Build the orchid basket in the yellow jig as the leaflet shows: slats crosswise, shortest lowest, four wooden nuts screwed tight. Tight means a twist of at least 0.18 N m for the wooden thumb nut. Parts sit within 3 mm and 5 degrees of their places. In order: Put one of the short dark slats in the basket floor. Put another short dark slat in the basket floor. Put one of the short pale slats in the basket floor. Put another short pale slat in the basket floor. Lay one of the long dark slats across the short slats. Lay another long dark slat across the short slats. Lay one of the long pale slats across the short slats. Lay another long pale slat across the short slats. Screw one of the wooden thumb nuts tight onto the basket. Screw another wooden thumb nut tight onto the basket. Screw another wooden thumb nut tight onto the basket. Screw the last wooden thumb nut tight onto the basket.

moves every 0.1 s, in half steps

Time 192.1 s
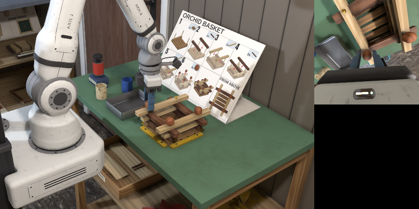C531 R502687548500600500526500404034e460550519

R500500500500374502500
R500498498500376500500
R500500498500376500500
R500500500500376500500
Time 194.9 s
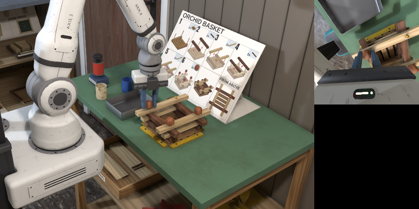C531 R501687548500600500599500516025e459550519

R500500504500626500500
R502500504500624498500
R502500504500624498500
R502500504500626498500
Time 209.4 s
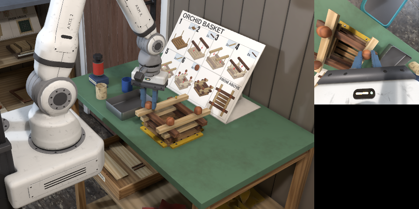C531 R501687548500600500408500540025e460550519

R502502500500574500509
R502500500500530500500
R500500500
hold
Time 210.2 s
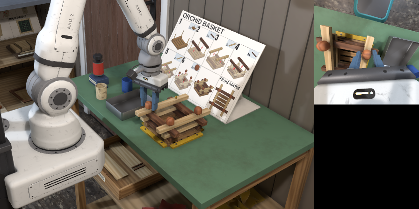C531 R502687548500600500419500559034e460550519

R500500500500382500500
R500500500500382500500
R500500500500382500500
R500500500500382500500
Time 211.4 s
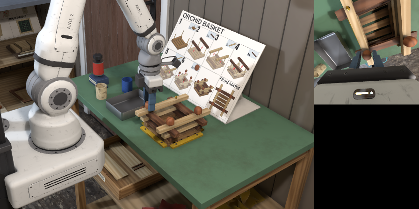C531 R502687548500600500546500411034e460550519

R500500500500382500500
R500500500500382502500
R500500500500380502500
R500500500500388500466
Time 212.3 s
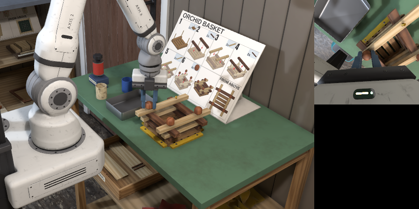C531 R501687548500600500600500497025e460550519

R502500500500508500500
R502500500500546500500
R502500500500586498500
R500500500500608498500
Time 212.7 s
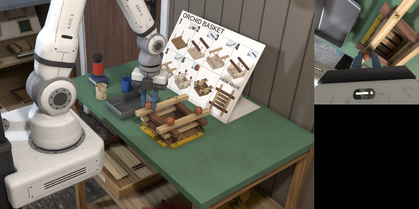C531 R502687548500600500597500476025e460550519

R500500500500614498500
R500500500500614500500
R500500500500612500500
R500500500500612500500
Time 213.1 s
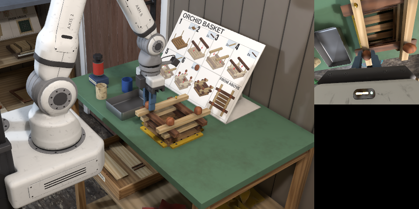C531 R502687548500600500541500409025e460550519

R500500500500612500500
R500500500500612500500
R500500502498614500500
R500500502498614500500
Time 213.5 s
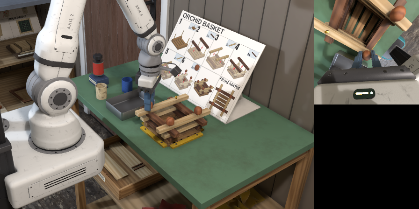C531 R502688548500600500462500407025e460550519

R500500502500612500500
R500500502500602500500
R500500502500592500500
R500500504500580498500
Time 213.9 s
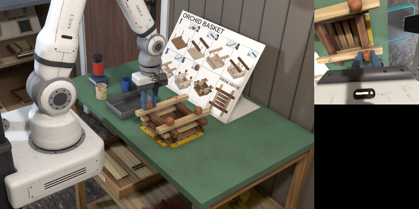C531 R502688548500600500410500457025e460550519

R500500504500568498500
R500500504500554500500
R502500502500542500500
R502500502500524500500
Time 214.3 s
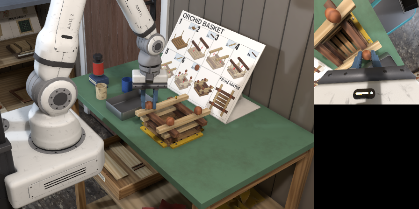C531 R501688548500600500400500495025e460550519

R502500502500510500500
hold
hold
R502500502502500500519
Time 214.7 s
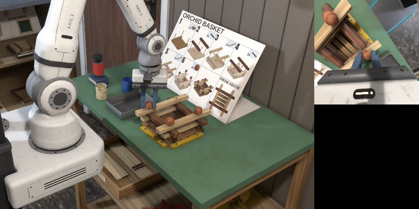C531 R501688548500600500400500499025e460551519

hold
hold
hold
hold
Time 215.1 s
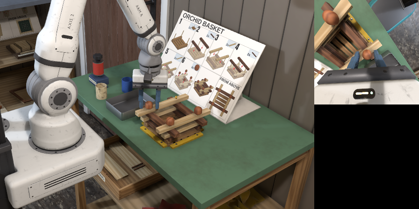C531 R502688548500600500400500499044e460551519

hold
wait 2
R499494510498502500500
R498488522
R485490539498498500500
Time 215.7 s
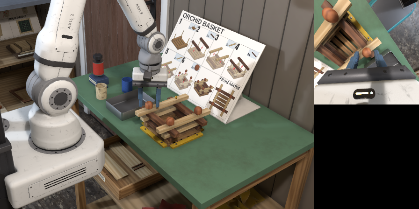C531 R502687550500600500400500500044e460550520

R471494555498490500500
R455498576496482498500
R444500593494476499500
R439502604494470501500
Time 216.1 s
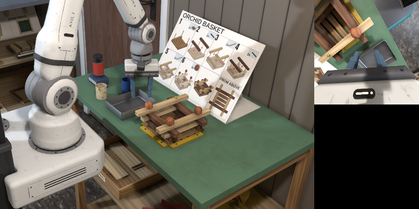C531 R493686565501600496401501489044e457551527

R440504610494468501497
R446504613494466499500
R450504615494464499500
R458504618494462499500
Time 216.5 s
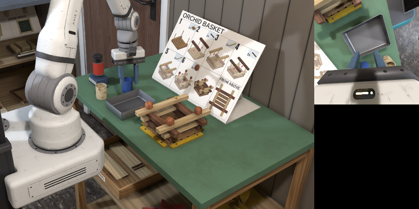C531 R481687588504600492406500465041e454555541

R467504621494460497500
R477506625494460497500
R489506625492456497500
R507506624491454495500
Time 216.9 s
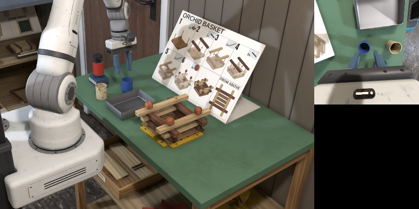C531 R476688614509599488421500439041e452564558

R523508622493452493500
R539508619495452492500
R555508616495454492500
R570508608495454490500
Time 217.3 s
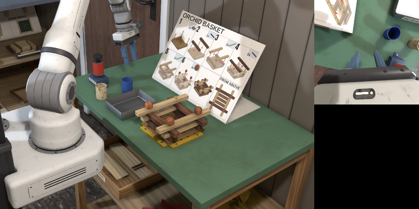C531 R483689639519597487446499416041e453577573

R581508601497454490500
R593508592497456490500
R602508583499458492500
R609508577499458492500
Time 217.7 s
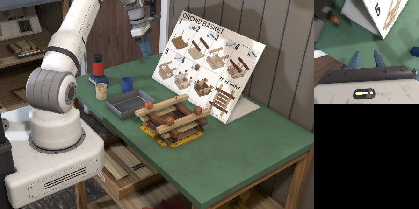C531 R498691657527596491472499404041e460593584

R613508568499460492500
R612510560501462492500
R607510549501466492500
R589508534501472494500
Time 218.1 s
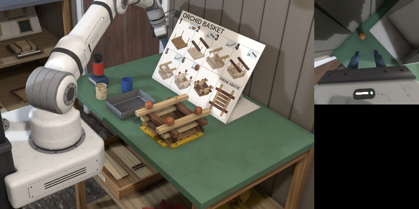C531 R522693672534594500502499400041e470610589

R566508522502478496500
R545510506502484496500
R526510496502488498500
R511506493
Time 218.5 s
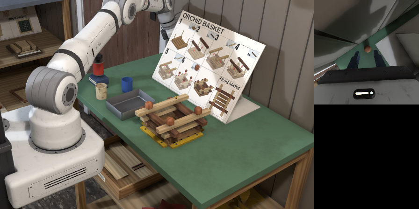C531 R532696675535593505515500401041e475617589

R504502496
hold
hold
R504520500
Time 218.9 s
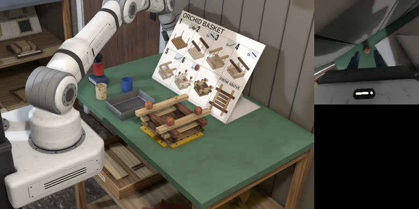C531 R533696674535593506516500401041e475616589

R508540501
R512550501
R512540503500500500460
R508526501
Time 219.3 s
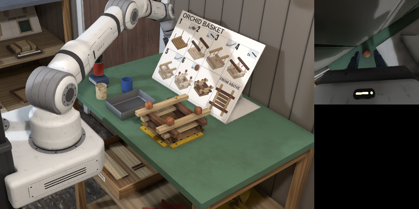C531 R535705675535593505516500401041e477623590

R506514501
hold
hold
hold
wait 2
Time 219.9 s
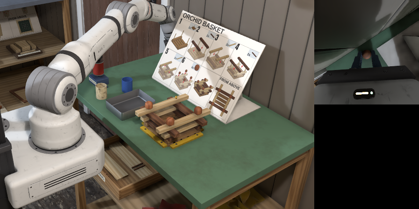C531 R536706675535593505516500401025e477625591

R490480505500496500500
R481456512500492500500
R467422517502488500500
R459402518500486500500
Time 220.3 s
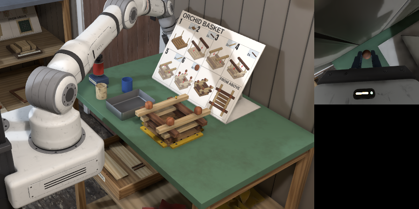C531 R532698677535593508521500402025e475619590

R455384516500488500500
R457382510500488500500
R462384501500490500500
R468390497500492500500
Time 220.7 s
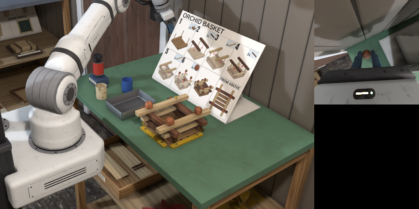C531 R524674679535593511529500404025e469605587

R477414494498494500500
R485436493498490500500
R488450483500474500500
R487450467500454500500
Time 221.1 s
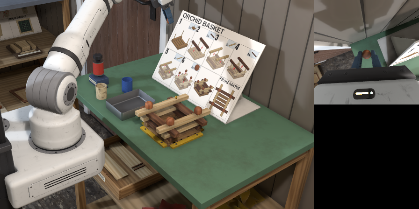C531 R520659678534593514539500408025e467595582

R487450439500434502500
R485456417500422502500
R487466397500414502500
R486474385498412500500
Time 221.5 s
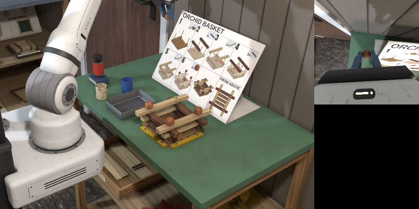C531 R517650661522593530580500440025e465572563

R487486379498412500500
R489494378498414502500
R491500376498414502500
R493506372498414502500
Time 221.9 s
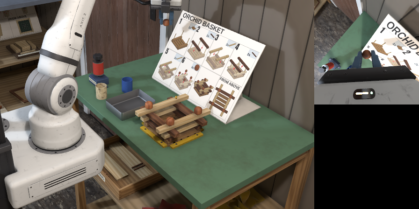C531 R515648636501593537600500498025e464559543

R494512370498414500500
R496518368498412500500
R498524370498412502500
R500530369498412502500
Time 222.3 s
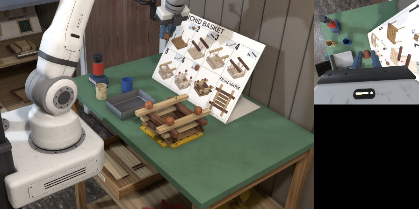C531 R515651609480593531583499556025e466556532

R504538369498412500500
R507544371498412500500
R511552379496410500500
R516560390496412500500
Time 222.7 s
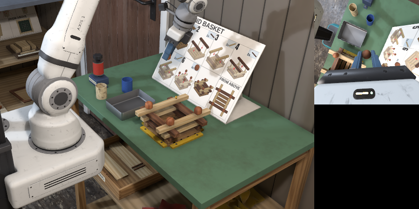C531 R516660583466593513534499594025e471556528

R518562412496422500500
R520562434498434500500
R518560458498452500500
R518556474498470500500
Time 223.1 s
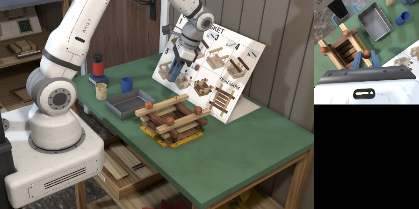C531 R520673568464593496487499599025e479560530

R514550481498482500500
R513542483500486500500
R507526487
hold
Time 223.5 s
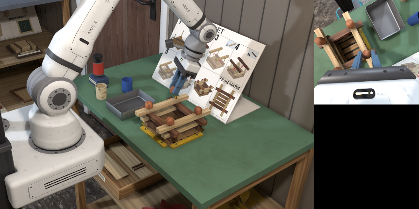C531 R522681565464593492476500597025e484564533

hold
R500500500
hold
R506502501
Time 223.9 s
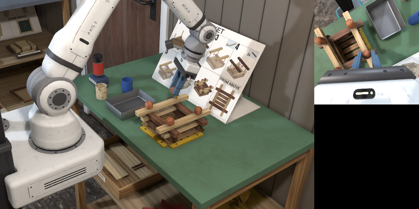C531 R522681565465593492477500597025e484564533

R512504503
R514508505
R510508503
R504510502
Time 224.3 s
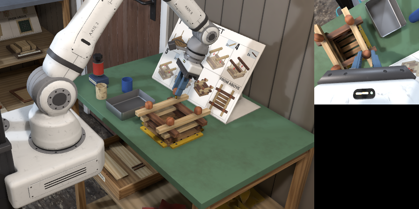C531 R525683565464593492477500597025e486566533

R500512500
R500514500
R500514500
R500514500
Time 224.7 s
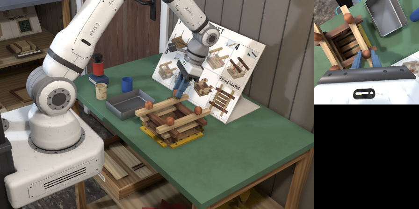C531 R525684565465593492477500597026e488567534

hold
hold
hold
R500500500500500498510
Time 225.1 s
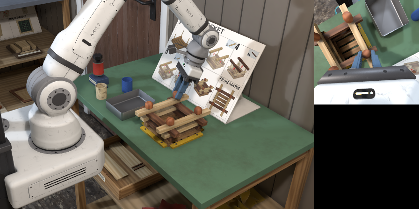C531 R525686565464593492477500597025e488567534

R500500500500500498509
hold
hold
R500500500
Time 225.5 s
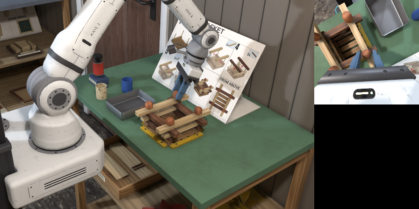C531 R525686565465593492477500597034e488567534

R500502500503494490500
R500504500508488475500
R500502500509486467500
R500500500511486465500
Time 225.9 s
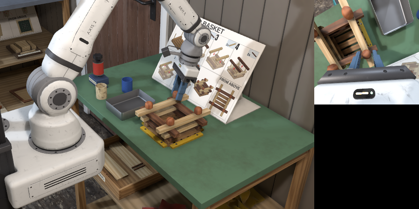C531 R525687565476597493471500596034e482563533

R502502500511486467500
R500502500511486471466
R500500502506492481500
hold
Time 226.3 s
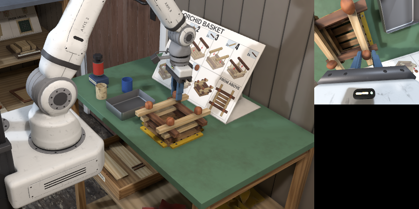C531 R525687565499600500462500592026e475558530

R500500502500500498500
R500500500500506500500
R500502500500544500500
R500502500500592500500
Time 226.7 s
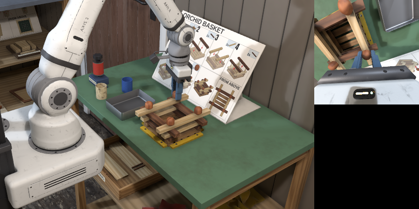C531 R525687566500600500473500596025e475558530

R500504500500618498500
R500504500500626498500
R500504500500626500500
R500504500500626500500
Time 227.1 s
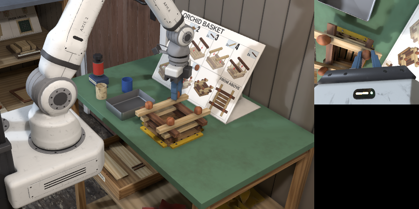C531 R525687565500600500556500583025e475558530

R500504502500626500500
R500504502500626500500
R500504502500626500500
R502504502500626500500
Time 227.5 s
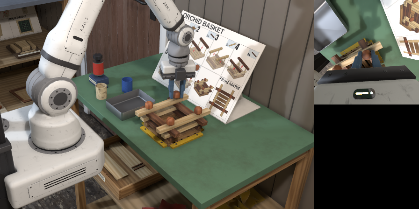C531 R525687565500600500598500519025e475558530

R502504502500626500500
R502504502500626500500
R502504502500626498500
R502504502500626498500
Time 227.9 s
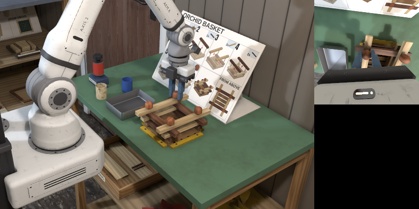C531 R525687565500600500576500435025e475558530

R504504502500626500500
R504504502500626500500
R504504500500626498500
R504504500500626498500
